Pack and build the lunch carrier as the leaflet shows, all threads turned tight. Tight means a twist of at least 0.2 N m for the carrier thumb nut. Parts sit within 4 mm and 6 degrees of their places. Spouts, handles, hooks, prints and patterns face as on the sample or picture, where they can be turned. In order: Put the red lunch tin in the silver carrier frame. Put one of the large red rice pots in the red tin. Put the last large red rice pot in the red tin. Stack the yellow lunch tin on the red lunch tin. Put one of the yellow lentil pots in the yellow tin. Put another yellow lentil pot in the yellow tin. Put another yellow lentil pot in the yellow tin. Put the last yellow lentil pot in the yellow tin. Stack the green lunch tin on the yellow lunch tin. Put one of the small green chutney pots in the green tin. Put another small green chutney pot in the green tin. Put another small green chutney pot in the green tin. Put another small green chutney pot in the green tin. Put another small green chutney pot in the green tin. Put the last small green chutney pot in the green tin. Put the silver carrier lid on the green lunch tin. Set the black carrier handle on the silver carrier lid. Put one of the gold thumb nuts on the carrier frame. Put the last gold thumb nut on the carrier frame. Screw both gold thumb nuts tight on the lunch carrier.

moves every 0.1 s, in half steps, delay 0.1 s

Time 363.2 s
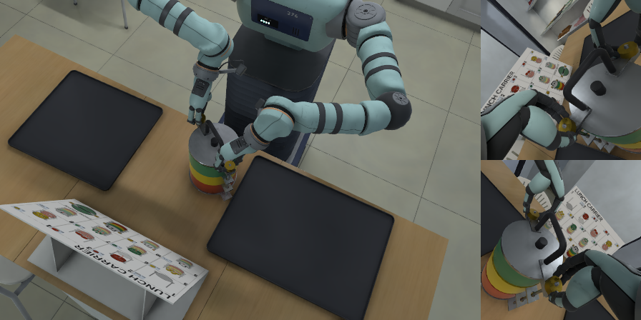C560 R491736420500600500452500412017t508525604i520555605m505554605e441679485 L510736385500600500593500537022t513479605i520444606m506443606e604701407

R502496498500550500500t510531486i497484494m500486493 Lt504468485i498516494m499516492
R502496500500548500500 Lt503472488i498513495m500514493
R502496500500544500500t512531486 Lt502478492i499511497m500512495
R502496500500534500500 Lt502477492i498511497m500513495
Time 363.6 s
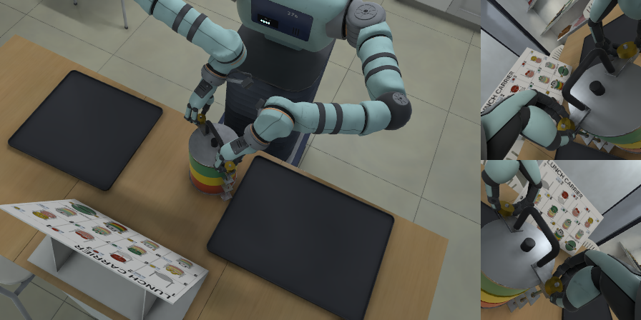C560 R491736420500600500424500435017t506525603i520555605m505554605e449675479 L510736385500600500593500537018t513475604i520446605m505444605e604701407

R500496500500524500500t510524491i498488496m499490496 Lt502478492i498510497
R500496500500512500500t504509498i500496499m500496499 Lt502479492i498510497m499512495
Rt500499500i500501500m500501500 Lt502480493
Rt500499500i500501500m501502500 Lt502481493i499510497m500512496
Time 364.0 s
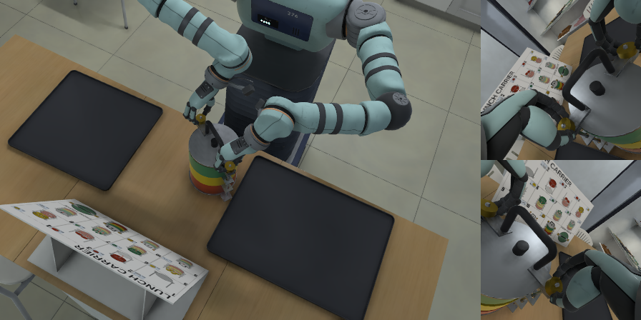C560 R491736420500600500415500447018t506524604i520555605m505554605e453674476 L511736385500600500593500537019t513476604i520446605m505444605e604701407

Rt500499500i500502500m500502500
R502496502t501499500i500502500m500502500
Rt501498500i500503500m500503500
Rt501498500
Ri499500500
R500498504t502498500i500499500m500499500
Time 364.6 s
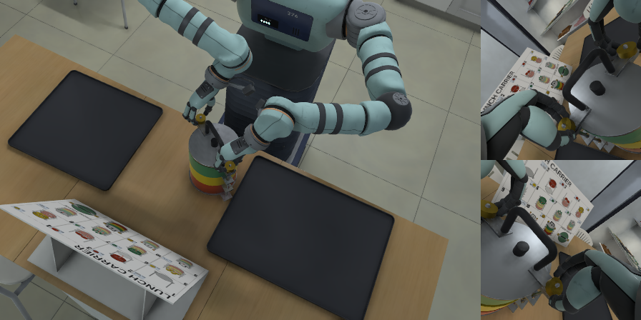C560 R491736419500600500415500447026t506521604i520559605m505559605e453674476 L511736385500600500593500537019t514476604i521446605m506444605e604701407

R497498506t504499500i500499500m500499500 L500496502t501485496i498507498m499508497
Rt505499500m500500501 Lt500495499i499502499m500503499
R500496504i500501500m500501500 Lt500501500i500499500m500499500
R500496504t503500500m500501500 Lm500498500
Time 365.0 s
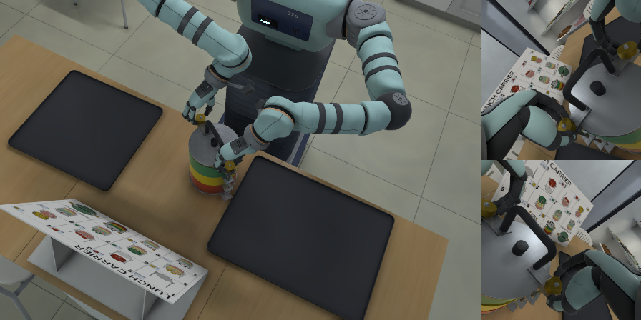C560 R491736420500600500415500447026t511519604i520558605m505559605e453674476 L510736385500600500593500537021t514478605i520445605m506444605e604701407

Rt502500501 Lt500501500i500498500m500498500
Lt500502500i500498500m500498500
Li500497500m500498500
Li500498500
hold
R500498502500496500500 L502496502500496500500t499501500e496494500
R502498502500480500500 L502496502500486500500m500501500
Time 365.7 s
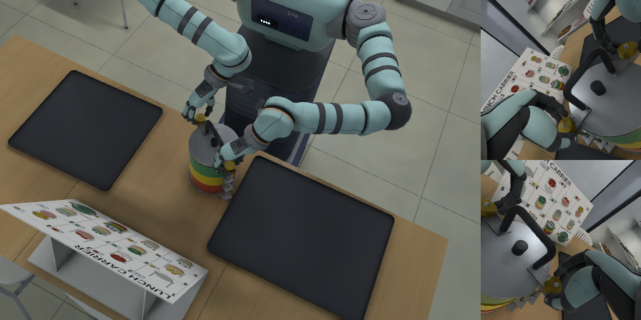C560 R491736420500600500415500447027t513519605i520559605m505559605e452674476 L510736385500600500593500537027t514480604i520441605m506440606e604701407

R502498502500462500500 L500496502500474500500t499500500
R500496504500444500500 L500496502500460500500
R498498504500432500500 L500496504500452500500
R498498504500428500500 L500496504500448500500
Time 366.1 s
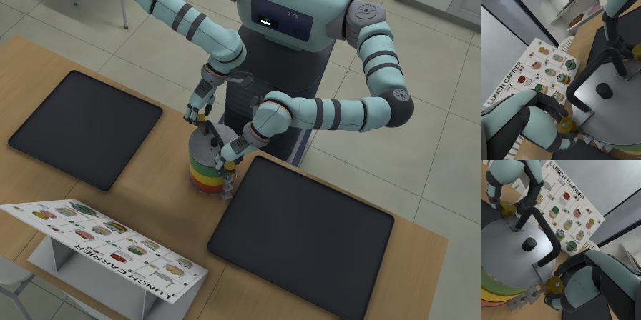C560 R491736420500600500432500426027t513519605i520559605m505559605e447675480 L511736384500600500584500554027t513481604i520441605m506441605e604698407

R500498502500434500500t500506500i500497500m500496500 L500498504500452500500t500495500i500504500m500505500
R500496502498448498500i500496500m500495500 L500498502500464500500i500505500
R500496502498466498500t500506500 L502496502498476500500t500495500m500503500
R502496502500484500500t500504499i500499500m500499500 L502496502498488500500t500496499i499501500m500503499
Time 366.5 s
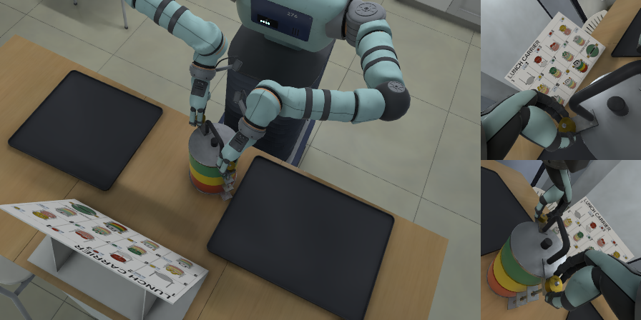C560 R491736420500600500475500403023t513522605i520558605m505557605e438680488 L510736385500600500561500579022t513478605i520444605m506443606e600693408

Rt501517494i499493498m500494497 L502496502500504500500t502483495i498506498m499509496
Rt503528489i498487496m499488495 L504496500500524500500t504472489i498512496m499514494
Rt504532485i498484494m499485493 L504498500500540500500t504468485i498515494m499517492
L504496498500548500500t503469486
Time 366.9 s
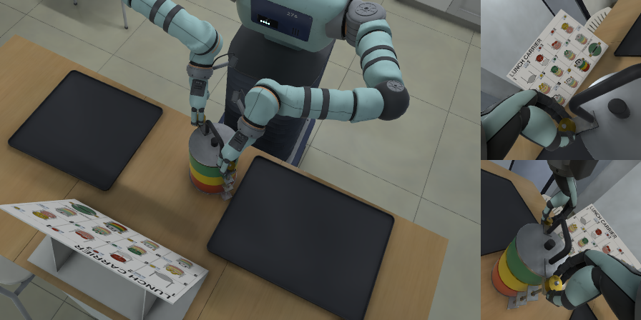C560 R491736420500600500482500402019t513525604i520557605m505555605e437681490 L510736385500600499563500578019t513477604i520445605m505444605e600693408

Rt504531485i498482494m500485493 L504496498500552500500t501469486i498515494m499517492
L502496498500552500500
Rm500486494 L502496498500550500500t497470486
Rt503529487i498483495 L502496500500546500500
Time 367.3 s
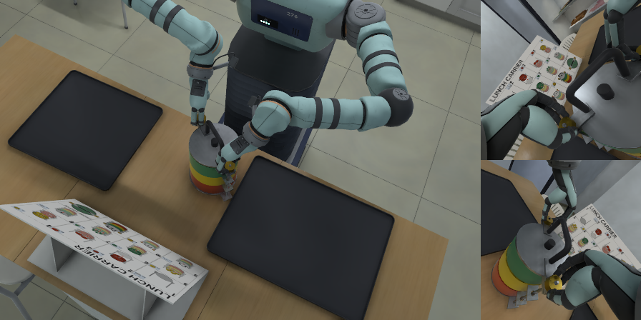C560 R491736420500600500482500402018t513526604i520557605m505555605e437681490 L511736384500600500587500549016t520474604i520446605m504446605e604698407

Rt503527488i498484495m500487495 L502496502500540500500t492471486m501515493
Rt503526489i497485495m500488495 L500496502500532500500
Rt502524491i497486496m500489496 L500496504500522500500t497484494i498511497m501509496
Rt502522492i497487496m500490496 Lt497497500i500502500m500501500
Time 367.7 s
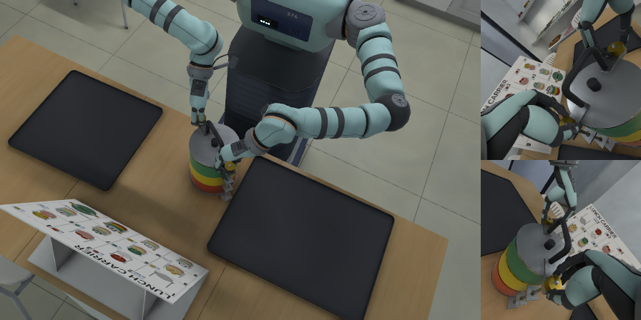C560 R491736420500600500481500402018t513525604i521557605m505554605e437680490 L511736384500600499598500522014t524473603i520445605m503448605e604702407

Rt502521492i498488496m500491496 L502494504502504500500t498501500i500499500m500498500
Rt502520493i499489497m500492497 Lt497502500m500497500
Rm500493497 Lt497502500i500498500m500496500
Rt502522492i498488497m500491496 Lt498502500i500498500m500497500
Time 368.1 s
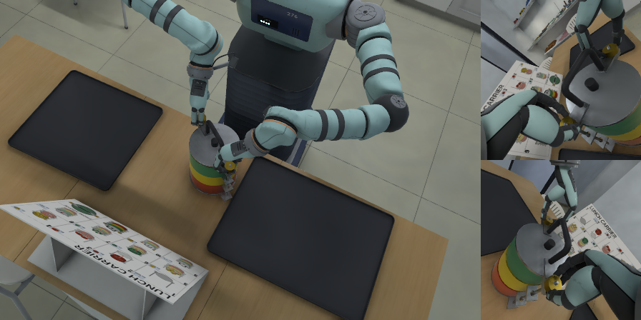C560 R491736420500600500481500402018t513525604i520557605m505554605e437680490 L511736384500600500599500517018t525475603i520443605m502446605e604703406

Lt498502500i500498500m500497500
Ri498487496 Lt499502500
Li500501500m500499500
L500498504t496502501i500501500m501499500
L501498506t493502501m502499500
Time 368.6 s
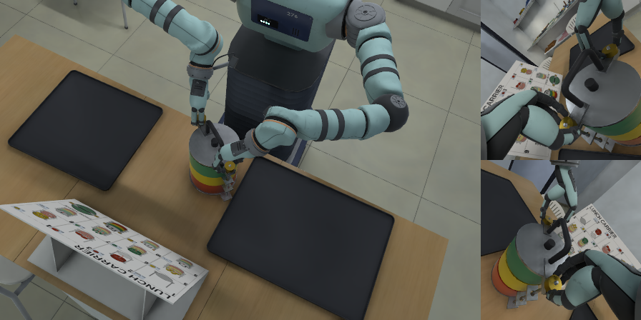C560 R491736420500600500481500402018t513525604i521557605m505554605e437681490 L511736384500600500599500517024t523478603i520441605m502442605e603703406

L501496506t492502501
R502498502500506500500t503529487i497484494m499488494 Lt493497500i500504500m502504500
R502498502500524500500t504531486i497483494m499486494 Lt495496500
R502496502500542500500t504531485 Lt497495500i500505500
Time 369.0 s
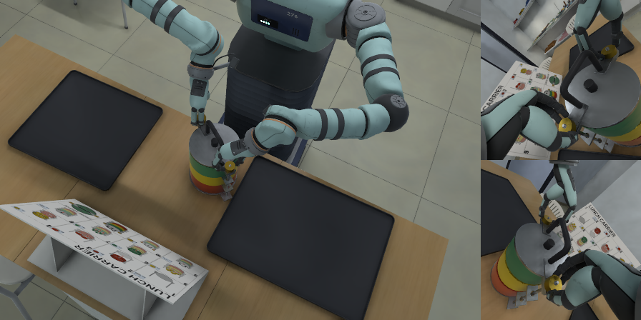C560 R491736420500600500477500403018t512525604i520557605m505554605e437680489 L511736384500600500599500517023t515479604i521443605m505443605e604703406

R504496500500548500500 L502498502t499496499i499501499m500501499
R504496498500550500500e532494463 Lt501484495i498506498m500507497
R502496498500550500500 Lt502472489i498512496m499513495
R502498498500550500500t510530486i497483494m501486493 Lt502475490
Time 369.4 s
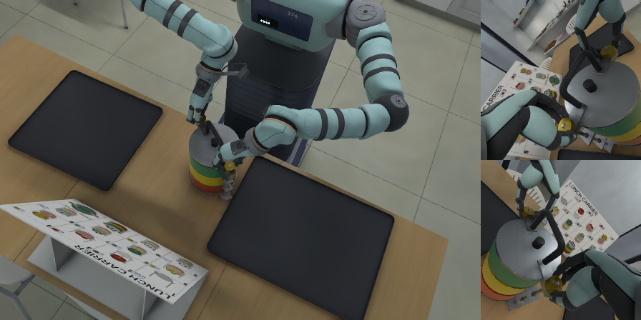C560 R491736420500600500444500417016t507526604i521556605m504554605e443678483 L511736385500600500599500517020t514476604i520445605m505443605e604703406

R502496500500546500500 Lt501479492i499511497m500512496
R500496500500540500500t513530486m500486493 Li498510497
R500496500500532500500
R502496500500522500500t509520493i497490497m499491496 Lm500512495
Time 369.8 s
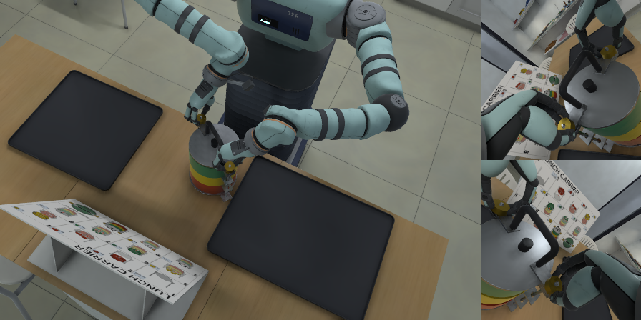C560 R491737420500600500421500439016t506526604i521555605m505554605e450675477 L511736384500600500599500517018t514475604i520446605m505443605e604703407

Rt501504500i500498500m501499500
Rt500499500i500501500m501501500
Rt500499500i500502500m501502500
Rt501499500i500502500m500502500
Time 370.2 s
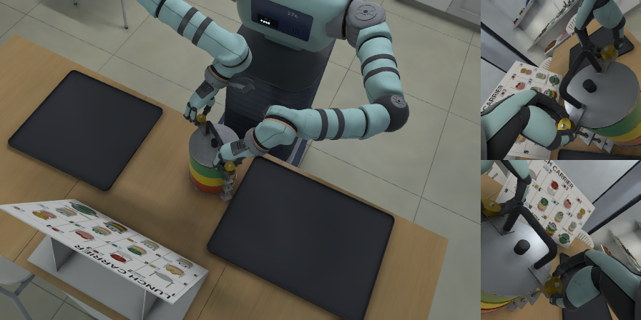C560 R491736420500600500417500445020t506524604i521556605m506556605e452675476 L511736384500600500599500517018t514475604i520446605m505444605e604703407

Rt501499500i500503500m500502500
Rt501497499i500504500m500504500
Rt501497499i500502500
Ri500499500m500501500
Rt502497500
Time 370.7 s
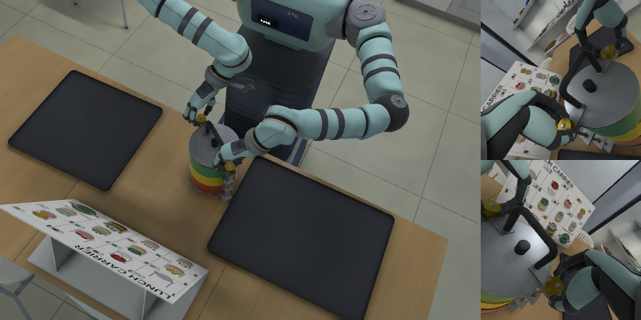C560 R491736420500600500417500445027t506520603i521560605m506560605e452675476 L511736384500600500599500517018t515475604i520446605m505444605e604703407

Rt504499501i499499500
R500498504t505499501
R498498504t504500501 Lt500487496i499506498m500507497
R498496504 Lt500498500i500501500m500501500
R497496506 Lt500501500i500499500m500499500
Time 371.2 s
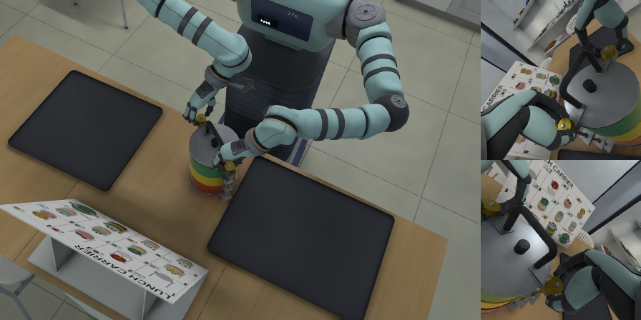C560 R491737420500600500417500445027t511519604i520559605m506559605e452675476 L511736384500600500599500517018t515476604i520446605m505444605e604703407

Rt501501500 Lt500501500i500498500m500499500
Lt500501500i500498500m500498500
Lt500501500i500498500m500498500
Lm500498500
Lm500499500
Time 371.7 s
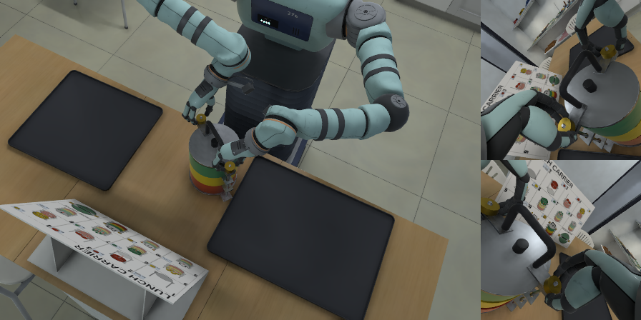C560 R491736420500600500417500445027t512520604i520559605m506559605e452675476 L511736384500600500599500517025t514479604i520443605m505440605e604703407

Lm500501500
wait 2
R502498500500490500500 L500496502498482500500
R504498500500476500500 L500496500498460500500
R504496502500464500500 L500496502500438500500
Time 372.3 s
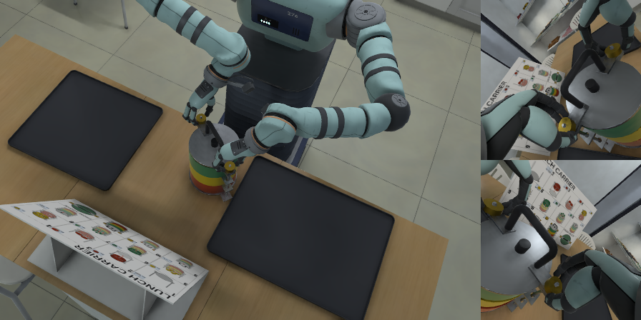C560 R491737420500600500420500440027t512520604i520559605m506559605e451675477 L511736384500600500596500527024t514479604i520442605m505441605e604702407

R502496502500454500500 L498496504500422500500
R500496502500450500500 L498496504500414500500
R498498504500452500500t500503500i500498500m499497500 L498496504500416500500t498498500i500502500m500503500
R498498504500460500500t500505500i500495500m499495500 L500496502500430500500t498495500i500504500m500505500
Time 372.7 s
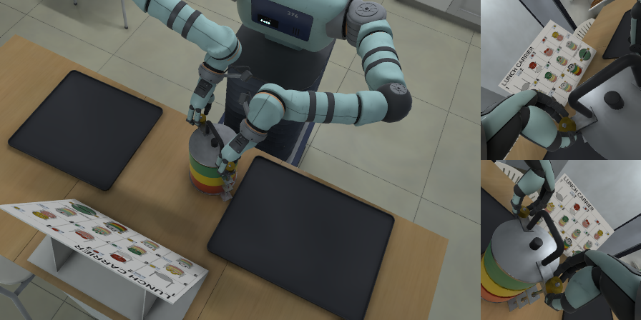C560 R492736420499600500445500417027t512520604i520559605m506559605e445676481 L510736384500600500566500575024t514479604i520442605m505441605e602694407

R500496502498472498500i499500500 L500496502498450502500i500504500
R502498502500486498500t500502500i500501500m500496500 L502496502498472502500t500494499i499502500m500502499
R502498502500496500500t501511497i499494498m500496498 L502496502500494500500t503481494i499507498m500508497
Rt502521493i499487497m500491496 L502498500502518500500t505470487i498513495m500513493
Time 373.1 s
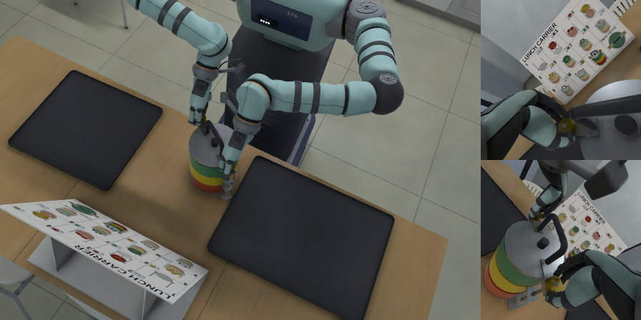C560 R491736420500600500461500408022t513522605i520559605m505556606e441679485 L510736384500600499539501592021t512478605i520445605m505443606e595689409

Rt501515495i499491498m500494497 L504498500500538500500t506468485i498514494m500515493
Rt501517495i499491498m500493497 L504496500500548500500t505468485i497516494m499516493
R502496500t502520493i498490497m500491496 L504496500500550500500i497517494
Rt502522492i498489497 L502496500500550500500t500472488i497516495m499514494
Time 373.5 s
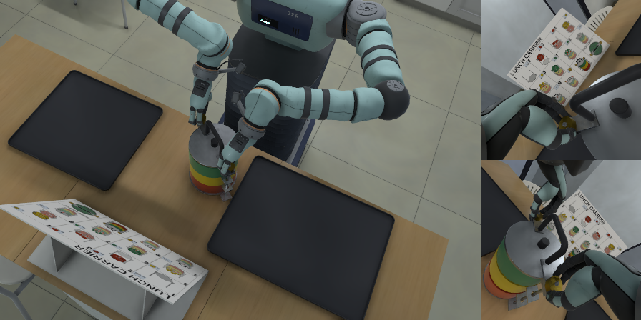C560 R491736420500600500461500408019t513524604i520556605m505555605e441679486 L511736384500600500564500577018t517475604i520444605m504445605e600692408

Rt502523491m500490496 L502496498500550500500t498475490i498515495m501512495
Rt503526489i498487496m499489495 L502496500500548500500t496473488i498517494m501512495
Rt503529487i498486495m499487494 L502496502500542500500t494470486i499520493m501513494
Rt504530486i498485495m499486494 L500496502500534500500t492470486
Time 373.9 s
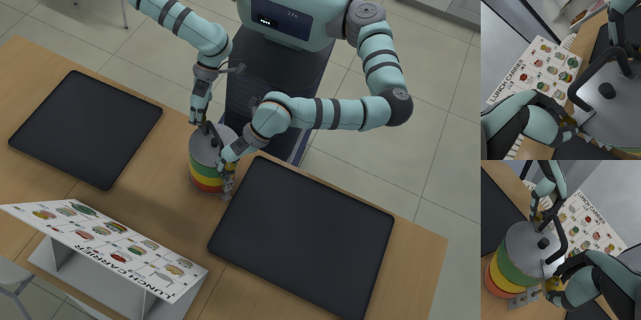C560 R491736420500600500460500408018t513524604i520556605m505555605e441679485 L511736383500600500587500550016t522474604i519443605m504446604e604698407

L502496502500526500500t497478491i499514495m501510496
Rt503527489i498486496m500488495 L502496502500514500500t496493498i498504499m501503499
Rt502521492i498489497m501490496 Lt499502500i498498500m500499500
Rt503524490i497488496 Lt498503500i498497500m500498500
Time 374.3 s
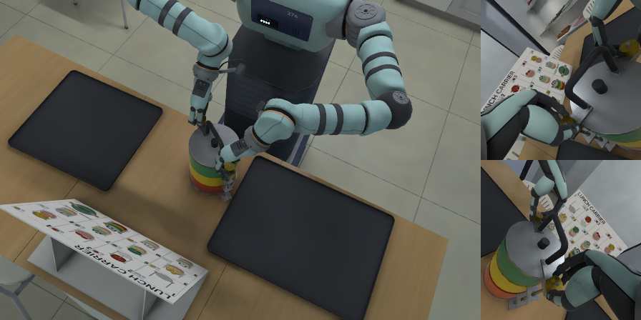C560 R491736420500600500461500408018t512525604i521556605m504554605e441679485 L511736383500600499593500536016t525473604i521444605m504447604e604700407

Rt502518494i498490497m501492497 Lt498503500i499497500m500498500
Rt502517494i498491497 Lt498503500i499497500m500498500
Rm500492497 Lt498503500i499497500m500497500
Li499500500
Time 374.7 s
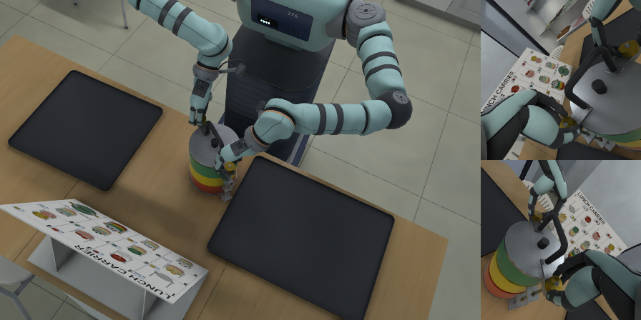C560 R491736420500600500460500408019t513524604i520556605m505555605e441679485 L511736383500600500593500536022t523477604i519440605m504444605e604700407

Rt502519493i498490497 Li500501500m500499500
Rt502520493i498489497m500491496 L500498504t496502501m501500500
Rt502521493 L499498506t493502501i501501500m501499500
Lt493502501
R502496502500502500500 L502496504t494498500i501502500m501502500
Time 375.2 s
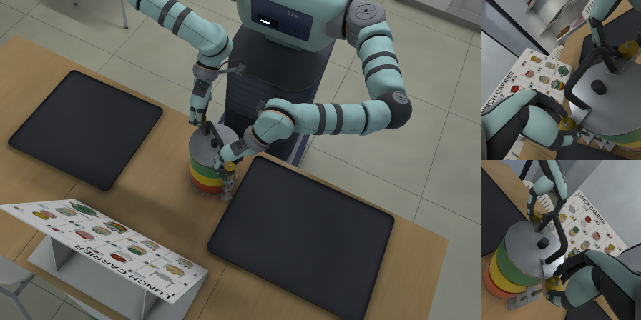C560 R491736420500600500460500408019t513524604i520557605m505555605e441679485 L510736384500600500593500536026t519480604i519441605m504442605e604700407

R502496502500520500500t502521492 L502496504t496495500i501505500m501504501
R502496500500538500500
R504496500500546500500 Lt499495500i500505500m500499500
R504496500500550500500t505524491i498488496m499488495 Lt501489497i499505498m500506497
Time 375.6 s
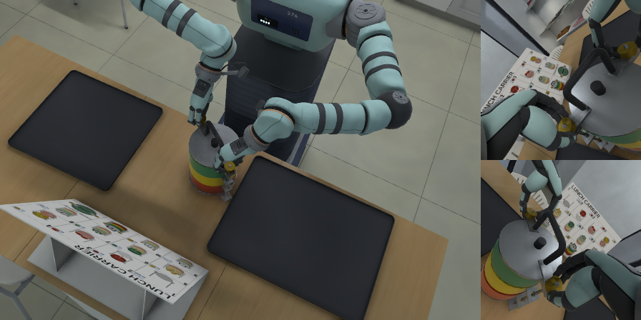C560 R491736420500600500448500415019t511524604i520556605m506555605e444677483 L510736384500600500593500536022t513478605i520444606m506443606e604700407

R502496500500550500500t507527489i498486496m499486494e536500466 Lt502477491i498510496m499512494
R502496498500550500500t509529487i498485495m499484493 Lt502476490i498511496m499513495
R500496500500548500500t511530487 L500496502t502479492m499511496
R500496500500542502500 Lt502479492i499511497m500512496
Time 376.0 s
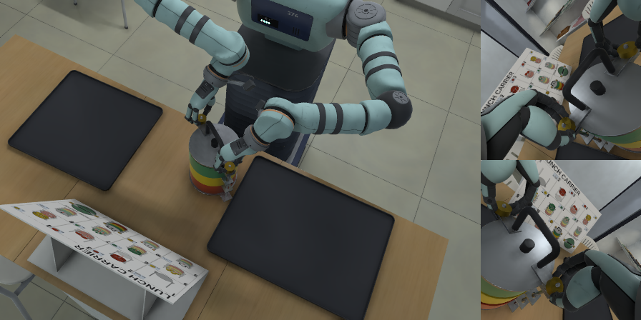C560 R492736419500600500420500440018t506525603i521554605m506556605e451676476 L511736384500600500593500536019t514475604i520445605m505443605e604700407

R500496500500534500500t513530486i497487495
R500496502500524500500t511523491i497490497m498488495
R500496502500512500500t504508498i499497499m499496499
Rt500499500i500501500m500501500
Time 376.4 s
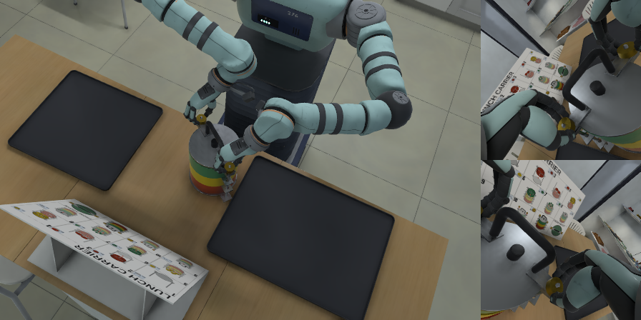C560 R492736419500600500407500463018t506525603i521554605m507556605e457674473 L510736384500600500593500536019t514476604i520445605m505443605e604700407

Rt500499500
Rt500499500i500502500m501502500
Rt500498500i500502500m500502500
Rt500498500i500503500m500503500
Rt501498500
